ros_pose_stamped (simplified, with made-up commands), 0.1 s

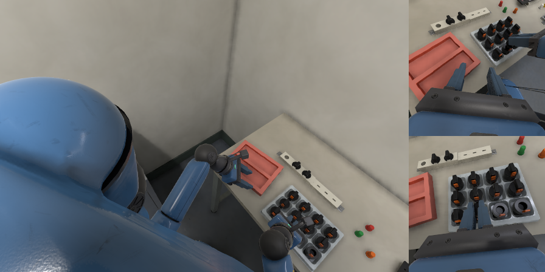R 417 -97 849, 69 -19 -70, -27 -96 0, 12. L 438 108 897, 39 -62 -68, -85 -53 0, 49. Base. Camera 88 46 1603, 47 37 -80, 62 -78 0
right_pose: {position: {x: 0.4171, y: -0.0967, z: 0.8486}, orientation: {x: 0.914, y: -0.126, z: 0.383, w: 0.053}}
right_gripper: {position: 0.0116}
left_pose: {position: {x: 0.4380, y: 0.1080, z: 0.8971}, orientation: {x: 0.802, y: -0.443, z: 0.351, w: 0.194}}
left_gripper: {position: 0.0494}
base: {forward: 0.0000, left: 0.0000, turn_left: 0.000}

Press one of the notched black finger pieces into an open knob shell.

right_pose: {position: {x: 0.4172, y: -0.0967, z: 0.8434}, orientation: {x: 0.914, y: -0.125, z: 0.383, w: 0.053}}
right_gripper: {position: 0.0000}
left_pose: {position: {x: 0.4382, y: 0.1080, z: 0.8970}, orientation: {x: 0.802, y: -0.443, z: 0.351, w: 0.194}}
base: {forward: 0.0000, left: -0.0001, turn_left: 0.000}
